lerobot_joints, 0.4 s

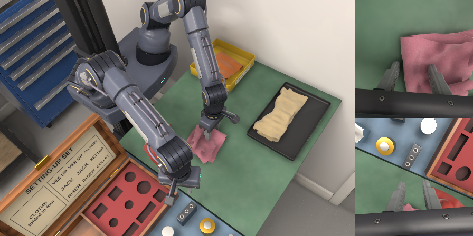R joints -8 48 -32 51 4 81 46, 609 -323 182, 0 0 -100, -87 -50 0, 30. L joints -30 59 -8 81 -9 47 32, 508 -33 15, 0 -8 -100, 0 -100 8, 50. Torso joints 525. Camera 889 -548 1091, -41 38 -83, 78 62 -10
{"right_j1.pos": -8.3, "right_j2.pos": 47.6, "right_j3.pos": -32.3, "right_j4.pos": 50.6, "right_j5.pos": 3.7, "right_j6.pos": 81.5, "right_j7.pos": 45.8, "right_grip.pos": 27, "left_j1.pos": -30.0, "left_j2.pos": 59.0, "left_j3.pos": -8.4, "left_j4.pos": 81.0, "left_j5.pos": -8.9, "left_j6.pos": 47.1, "left_j7.pos": 31.6, "left_grip.pos": 45, "t1.pos": 525.1}

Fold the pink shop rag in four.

{"right_j1.pos": -8.3, "right_j2.pos": 47.6, "right_j3.pos": -32.3, "right_j4.pos": 50.5, "right_j5.pos": 3.7, "right_j6.pos": 81.5, "right_j7.pos": 45.8, "right_grip.pos": 27, "left_j1.pos": -29.4, "left_j2.pos": 59.1, "left_j3.pos": -7.7, "left_j4.pos": 81.2, "left_j5.pos": -8.3, "left_j6.pos": 46.0, "left_j7.pos": 31.3, "left_grip.pos": 33, "t1.pos": 524.9}
